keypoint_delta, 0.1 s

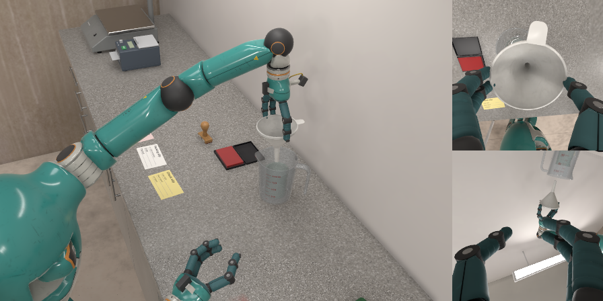R 4 823 696, 63 -23 74, -71 20 67, 45, tips 0 -32 145, 12 30 147, -12 30 147. L 147 715 1058, 6 100 -3, 31 -5 -95, 104, tips 0 63 146, 12 -58 147, -12 -58 147. Camera 1914, 1 61 79, 100 -1 0

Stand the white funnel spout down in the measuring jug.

R500500499503498498496500504t500500500i500500500m500500500 L506499523503503523496497489t500485502i500511501m500512501
